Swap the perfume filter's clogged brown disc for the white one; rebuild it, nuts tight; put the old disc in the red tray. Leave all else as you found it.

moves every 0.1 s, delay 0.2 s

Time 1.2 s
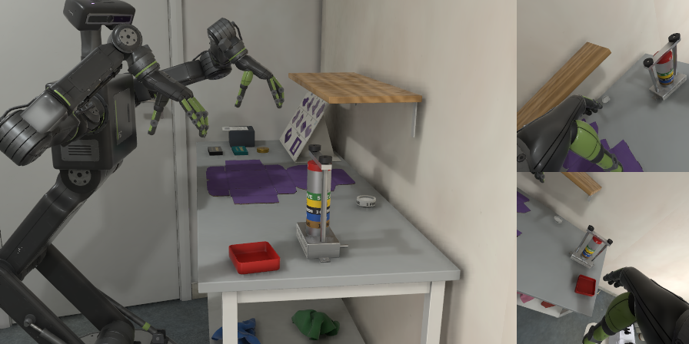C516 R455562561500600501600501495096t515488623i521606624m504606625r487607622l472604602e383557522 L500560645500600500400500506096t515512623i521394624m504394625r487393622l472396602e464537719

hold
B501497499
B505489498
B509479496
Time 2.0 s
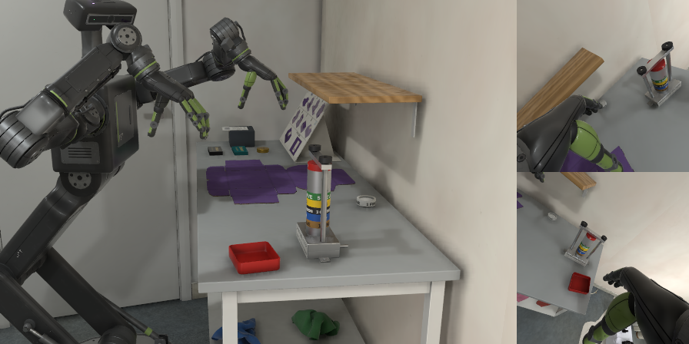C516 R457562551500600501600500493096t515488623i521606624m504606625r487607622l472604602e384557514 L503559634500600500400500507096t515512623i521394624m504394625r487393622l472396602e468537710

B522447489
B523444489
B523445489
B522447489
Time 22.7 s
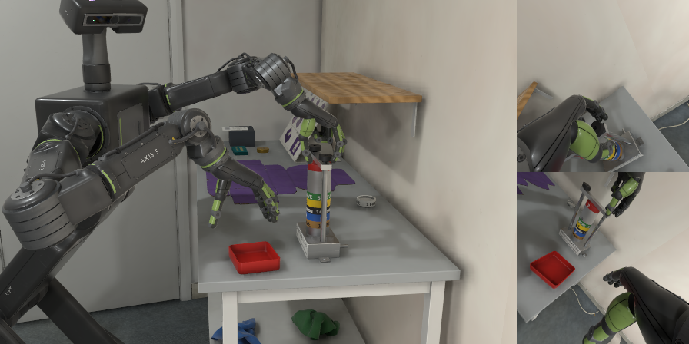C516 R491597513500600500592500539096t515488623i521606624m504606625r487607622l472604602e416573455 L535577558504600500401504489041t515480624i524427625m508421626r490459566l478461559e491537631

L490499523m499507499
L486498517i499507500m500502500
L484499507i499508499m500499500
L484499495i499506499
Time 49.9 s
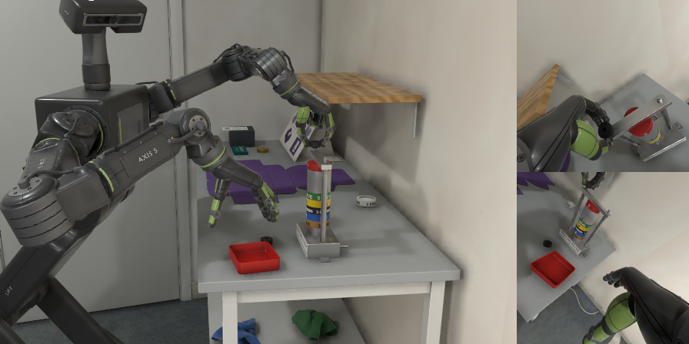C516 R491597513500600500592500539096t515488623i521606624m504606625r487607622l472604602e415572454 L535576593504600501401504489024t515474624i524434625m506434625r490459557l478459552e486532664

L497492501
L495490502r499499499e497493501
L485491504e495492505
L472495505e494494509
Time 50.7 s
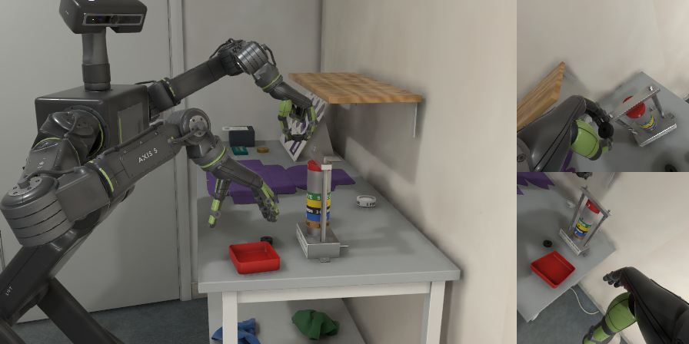C516 R491597513500600500592500539096t515488623i521606624m504606625r487607622l472604602e415572454 L519572595504600501401504489025t515474624i524434625m506434625r490458556l478458551e482528669

L479531504e504512504
L488544503e508518500
L493550502e510521497
L494551502e510523496
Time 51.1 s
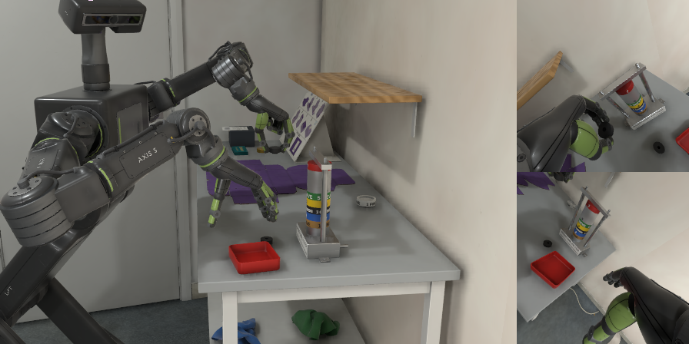C516 R491597513500600500592500539096t515488623i521606624m504606625r487607622l472604602e415572454 L509583596505600500401505489025t515474624i524434625m506434625r490458556l478458551e482530671

L493552502
L492553502
L493551502
L494551502e508529491
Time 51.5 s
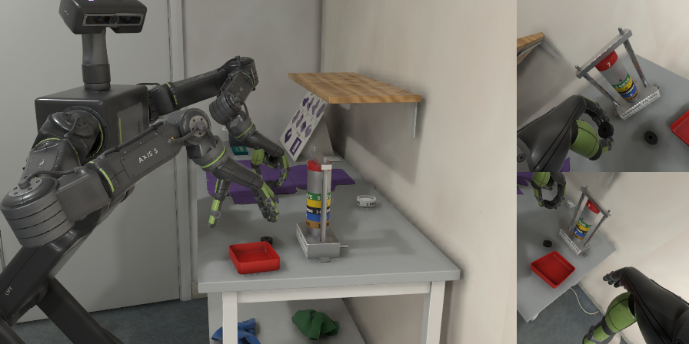C516 R491597513500600500592500539096t515488623i521606624m504606625r487607622l472604602e415572454 L507606597504600500401504489025t515474624i524434625m506434625r490458556l478458551e486540670

L495549502e507528492
L497543502e505528492
L498533502e503522493
L499521501e502512497
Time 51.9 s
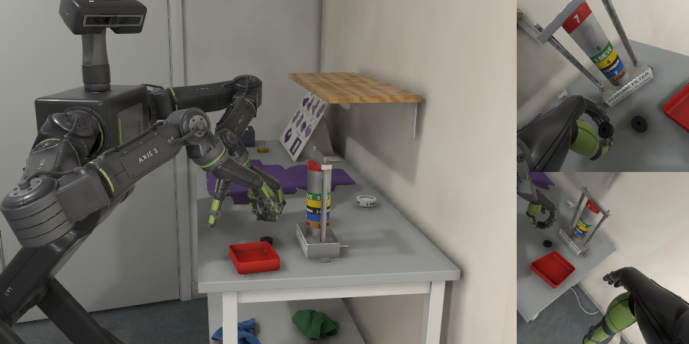C516 R491597513500600500592500539096t515488623i521606624m504606625r487607622l472604602e415572454 L504628597504600500401504489024t515474624i524434625m506434625r490458556l478458551e490554667

L500509501
L499502501
hold
hold
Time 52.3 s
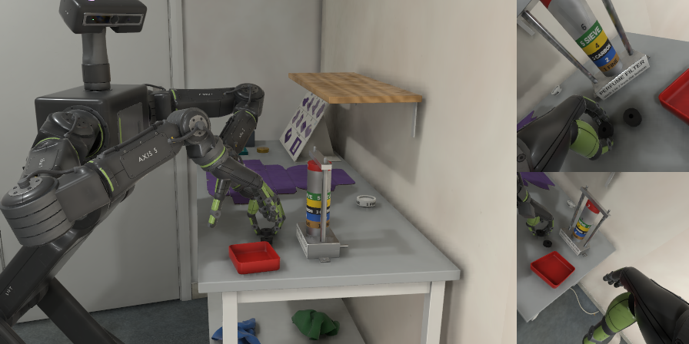C516 R491597513500600500592500539096t515488623i521606624m504606625r487607622l472604602e415572454 L504636597504600499401504489024t515474624i524434625m506434625r490458556l478458551e491560665

Lt500485496r500499500
Lt500493499i499504499m500504499
L499500501500500499500t500501500i500499500m500499500r500501500
Lt500502500i500498500m500498500r500501500
Lt500504500i500496500m500496500
Lt500505500i500496500m500496500
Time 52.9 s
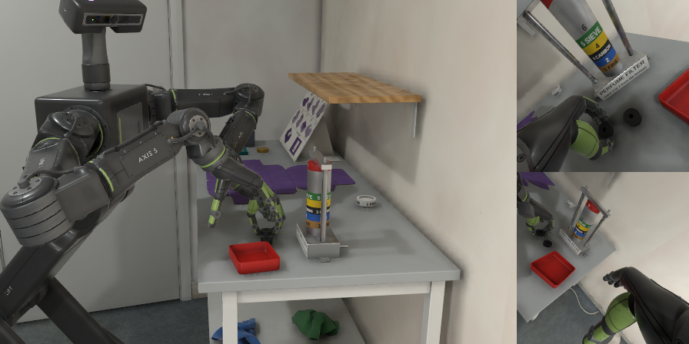C516 R491597513500600500592500539096t515488623i521606624m504606625r487607622l472604602e415572454 L504636597505600499401504489028t515475624i524432626m506432625r490458556l478458551e491560665

hold
hold
Lt500504501
L499494501
L499486501i500501500m500501500
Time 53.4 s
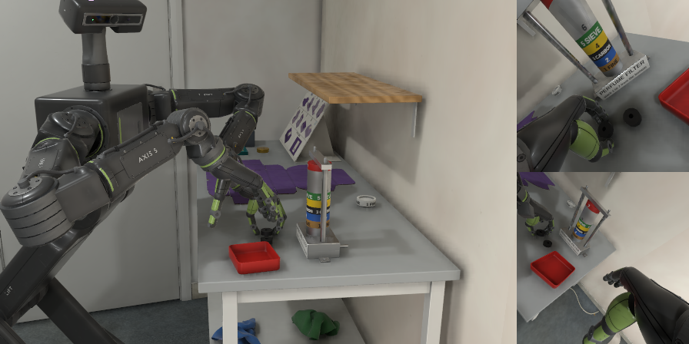C516 R491597513500600500592500539096t515488623i521606624m504606625r487607622l472604602e415572454 L504636597505600499401504489034t515477624i524428626m506428625r490458556l478458551e491560665

L500481499t500499500i499500500m500500499r500501502l500501502
L501481497m500499500r500501504l500501503
L503475493m500499500l501503504
L504464488r500501506l501501505e500477491
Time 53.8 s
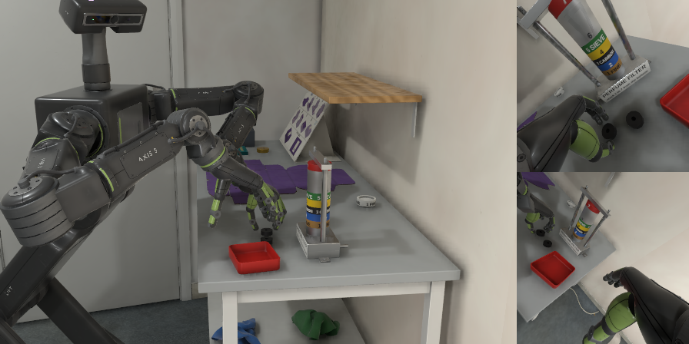C516 R491597513500600500592500539096t515488623i521606624m504606625r487607622l472604602e415572454 L504631597505600499401504489036t515479625i524429626m506429625r490459557l478459552e491557665

L505456484e500472490
L505453483500500501500r500500504l500500503e498472489
L505452483r500500502
L504453484r500500502l500500502
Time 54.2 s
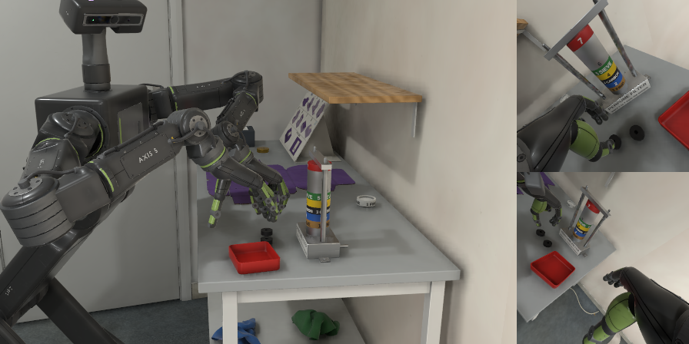C516 R491597513500600500592500539096t515488623i521606624m504606625r487607622l472604602e415572454 L506617592505600500401505489036t515479624i524428626m506428625r490460563l478461557e491549662

L505452484l501500501
L505453483l501500501
L505454484501500500500e495475485
L506456485e494476485
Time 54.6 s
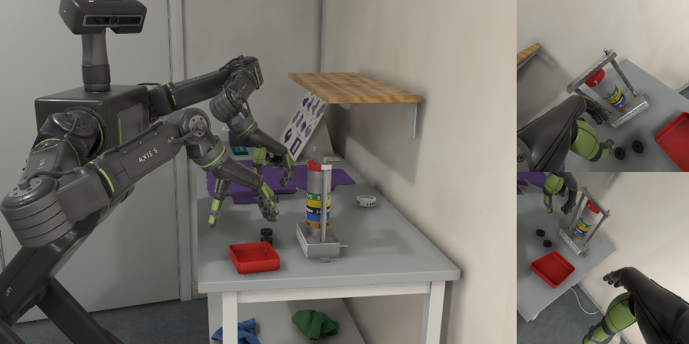C516 R491597513500600500592500539096t515488623i521606624m504606625r487607622l472604602e415572454 L509597584504600500401504489036t515479624i524428626m506428625r490460566l478461559e490538658

L511463488e495483489
L518472493
L529483499
L539493503
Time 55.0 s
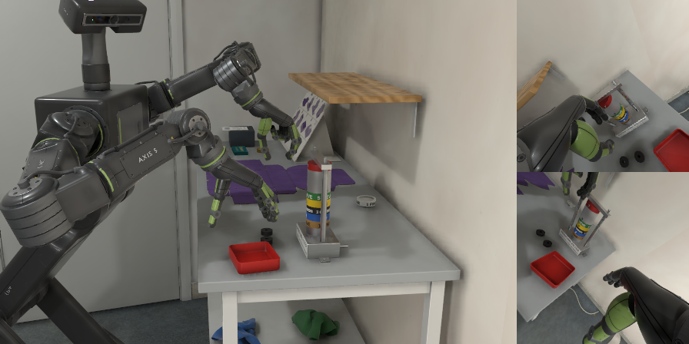C516 R491597513500600500592500539096t515488623i521606624m504606625r487607622l472604602e415572454 L512578577504600501401504489036t515479624i524428626m506428625r490460566l479461560e487528651

L542499505
L538500506
L528502505
L514504503e501503499
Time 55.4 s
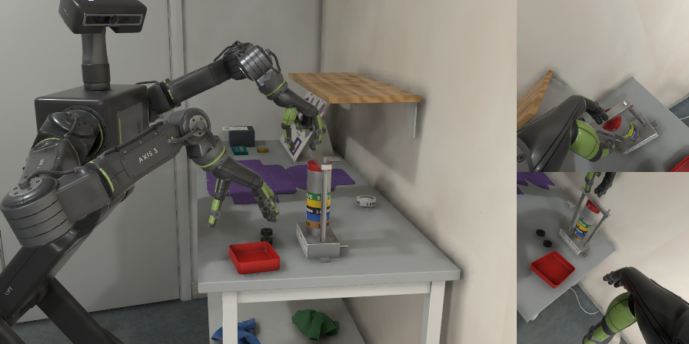C516 R491597513500600500592500539096t515488623i521606624m504606625r487607622l472604602e415572454 L528574577504600501401504489036t515479624i524428626m506428625r490460566l479461560e488530650

L505504502e500500499
hold
hold
hold
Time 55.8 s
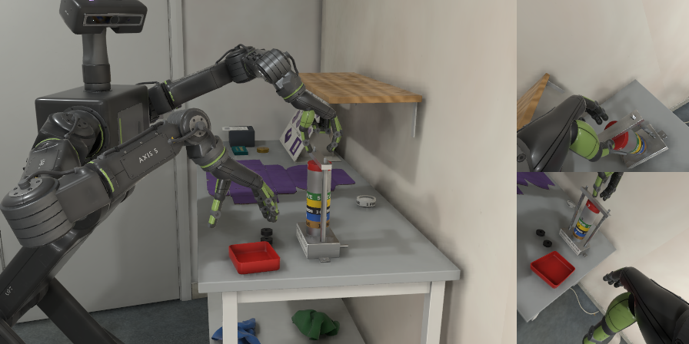C516 R491597513500600500592500539096t515488623i521606624m504606625r487607622l472604602e415572454 L537576578504600501401504489036t515479624i524428626m506428625r490460566l479461560e489532650

L499505502499500500500
L498510502
L498512502
L499511501t500495500i500505500m500505500
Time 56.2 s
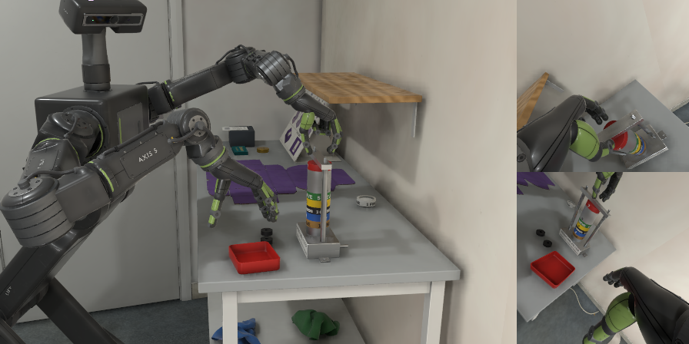C516 R491597513500600500592500539096t515488623i521606624m504606625r487607622l472604602e415572454 L537578578504600500401504489036t515479624i524428626m506428625r490460566l479461560e489532650

L499507501
L499502501t500495500i500506500m500505500
Lt500495500i500506500m500505500
L500502502t500495500i500506500m500505500
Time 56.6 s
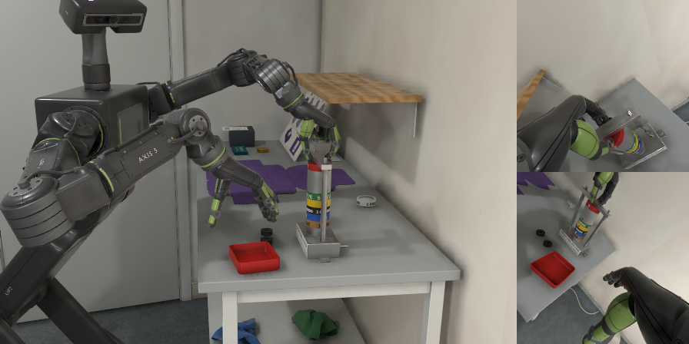C516 R491597513500600500592500539096t515488623i521606624m504606625r487607622l472604602e415572454 L536581578504600500401504489028t515475624i524433626m506432625r490460566l479461560e490534651

Lt500495500i500501500m500505500
Lt500497500m500499500
Lt501492498i499506498m500503498r500500499l500500499
Lt501484495i499511497m499508497r500500497l500500497
Lt502478493i498514496m499511496
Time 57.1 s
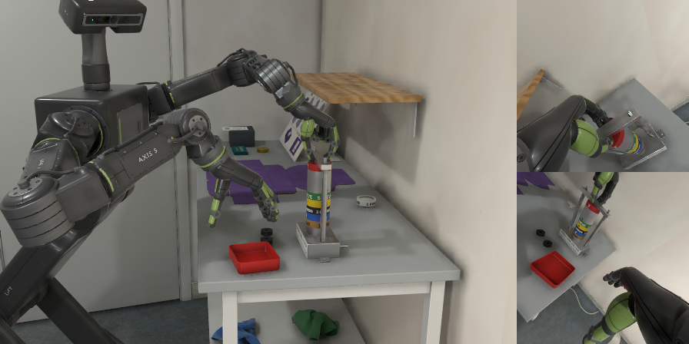C516 R491597513500600500592500539096t515488623i521606624m504606625r487607622l472604602e415572454 L536581578504600500401504489022t515472625i524435626m506435626r490460566l479461560e490535651

L499501501i498513496r500500497l501499497
L499498501t502479493m500510496r500500497
L499493502l501499498
L499487502r500500497l500500498
L498483501
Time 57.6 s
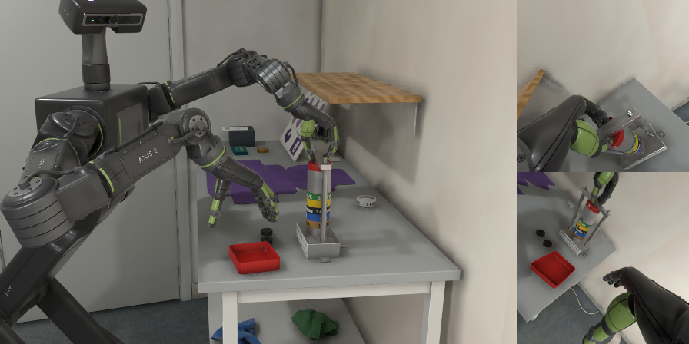C516 R491597513500600500592500539096t515488623i521606624m504606625r487607622l472604602e415572454 L536581578504600500401504489019t515471624i524437626m506437625r490460562l479460556e490535651

L498484501r500499497l500500498
L499487501
L499492501
Lr500499498l500499499
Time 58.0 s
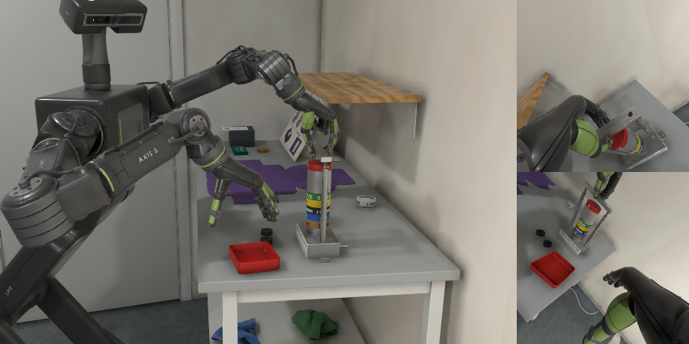C516 R491597513500600500592500539096t515488623i521606624m504606625r487607622l472604602e415572454 L536575578504600500401504489019t515471624i524437626m506437625r490460558l479460553e489532650

hold
hold
L497494502r499498499l500499499
L493491503
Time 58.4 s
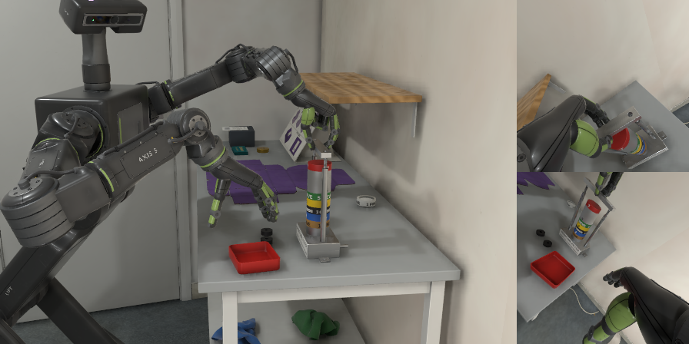C516 R491597513500600500592500539096t515488623i521606624m504606625r487607622l472604602e415572454 L536574578504600500401504489019t515471624i524437626m506437625r490458556l478459552e489532650

L482492505e496493507
L471496508e495492511
L461499510500500501500e494493514
L455501511e494494515
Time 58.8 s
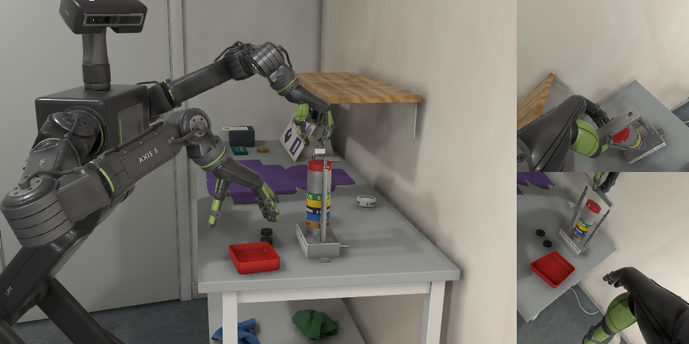C516 R491597513500600500592500539096t515488623i521606624m504606625r487607622l472604602e415572454 L529572580504600500401504489019t515471624i524437626m506437625r490457556l478458551e487529653

L456510511
L461520509
L468533507
L474540507500500501500
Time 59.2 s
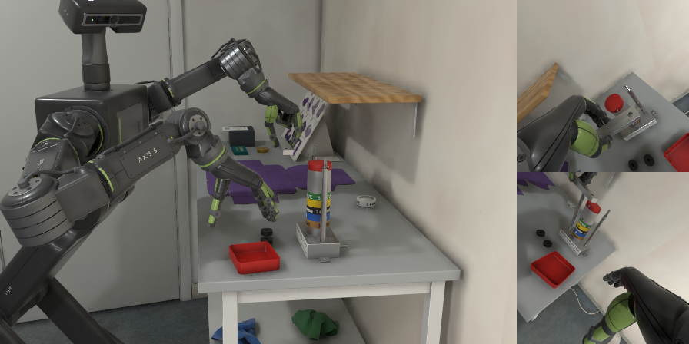C516 R491597513500600500592500539096t515488623i521606624m504606625r487607622l472604602e415572454 L513575583504600500401504489019t515471624i524437626m506437625r490457556l478458551e486528658

L476543507e507517499
L476543506e507516496
L475543506500500501500e508518493
L475543506e509521491
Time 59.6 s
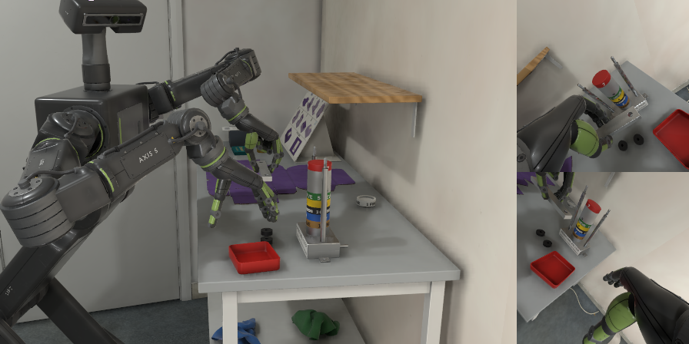C516 R491597513500600500592500539096t515488623i521606624m504606625r487607622l472604602e415572454 L501593586503600500401503489019t515471624i524437626m506437625r490457556l478458551e488534659

L476543506e509524489
L476544506e509526487
L478544506e508528486
L479544505e507531484
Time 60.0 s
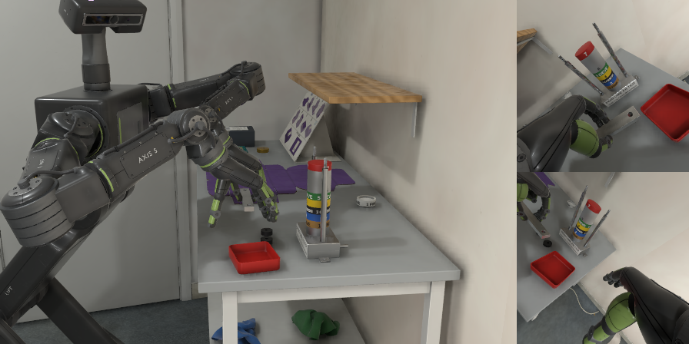C516 R491597513500600500592500539096t515488623i521606624m504606625r487607622l472604602e415572454 L489615588502600500401502489019t515471624i524437626m506437625r490457556l478458551e493546654

L485541504e505531487
L493534503e503523492
L497524502
L498514501
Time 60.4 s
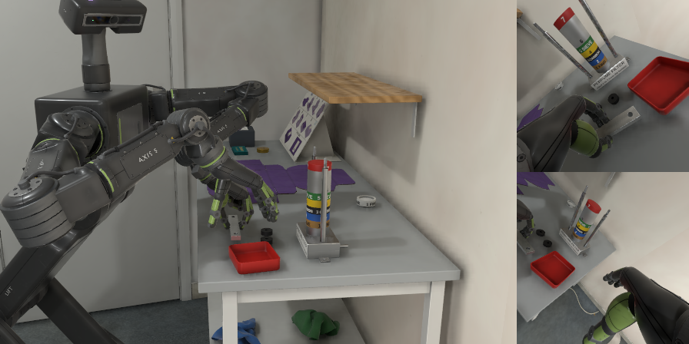C516 R491597513500600500592500539096t515488623i521606624m504606625r487607622l472604602e415572454 L483631590502600500401502489019t515471624i524437626m506437625r490457556l478458551e495556649

L499505501
hold
hold
L500502501t502484495i499509497m499508497
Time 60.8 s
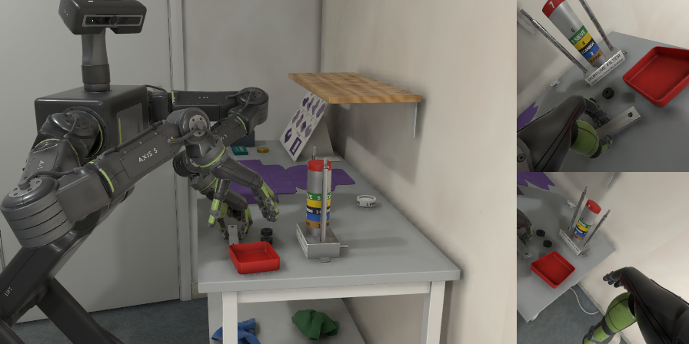C516 R491597513500600500592500539096t515488623i521606624m504606625r487607622l472604602e415572454 L483636590502600499401502489019t514471624i524437626m506437625r490457556l478458551e495561648

Lt501495499i500503499m500503499
Lt500501500i500499500m500499500
Lt500503500i500497500m500497500
Lt500505500i499495500m500495500
Lt501507501i499493500m500494500r500502504l501502503
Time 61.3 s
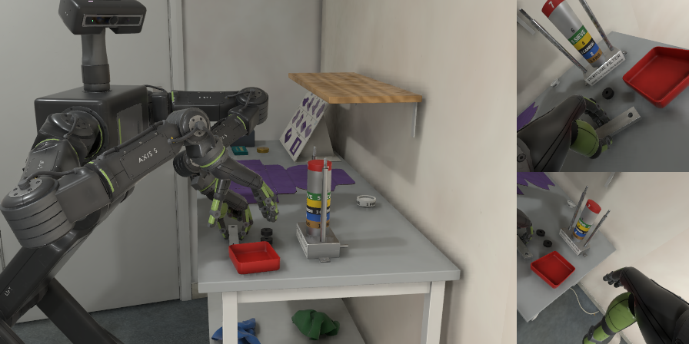C516 R491597513500600500592500539096t515488623i521606624m504606625r487607622l472604602e415572454 L483636590502600499401501489021t514471624i524436626m506436625r490457556l478458551e495561648

Lt501508501i500495500m500496500r500501503l500501503
Lt502508501r500502507l501502505
L498500502t502509501r500500504l500501503
L498493502t502509501i500501500r500500502
